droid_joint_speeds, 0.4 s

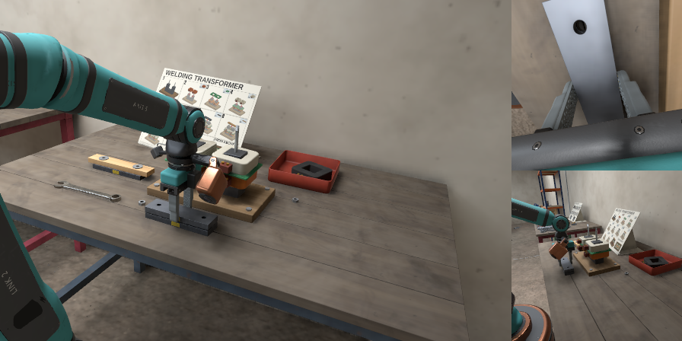R joints -6 -18 132 0 66 87, 438 40 32, -1 0 -100, 99 15 -1, 50. Camera -224 -523 520, 81 44 -39, 51 -86 8

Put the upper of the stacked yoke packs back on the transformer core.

[-0.01, 0.02, -0.35, 0.00, 0.33, 0.01, 0.64]
